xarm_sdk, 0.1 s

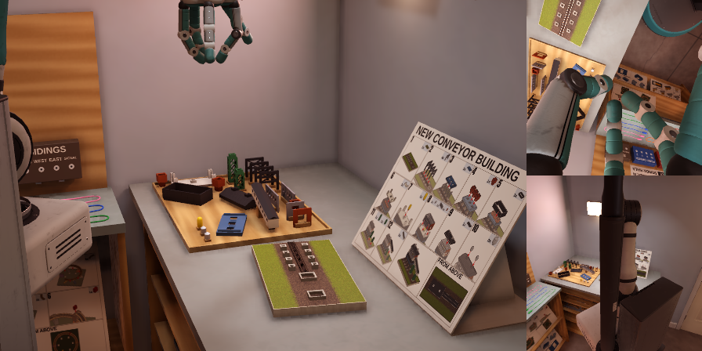R 476 -204 448, 0 0 -100, 0 100 0, 17, tips 0 -17 146, 113 -37 129, 10 13 146, -10 13 146, -113 -37 129. Base. Camera -844 -658 661, 92 25 -30, 26 -97 -2
arm.set_servo_cartesian([476.0, -204.1, 448.3, -180.0, -0.1, -180.0])
arm.set_gripper_position(91)
arm.move_thumb(0.0, -16.6, 146.4)
arm.move_index(112.6, -36.5, 129.1)
arm.move_middle(9.6, 13.3, 146.1)
arm.move_ring(-9.6, 13.3, 146.1)
arm.move_little(-112.6, -36.5, 129.1)
base.move(0.0, 0.0, 0.0)

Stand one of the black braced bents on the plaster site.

arm.set_servo_cartesian([476.0, -204.3, 448.3, -180.0, -0.1, -180.0])
arm.move_thumb(0.0, -16.8, 147.4)
arm.move_index(112.8, -36.6, 129.7)
arm.move_middle(9.7, 13.3, 145.9)
arm.move_ring(-9.7, 13.3, 145.9)
arm.move_little(-112.8, -36.6, 129.7)
base.move(49.5, 32.0, -2.0)
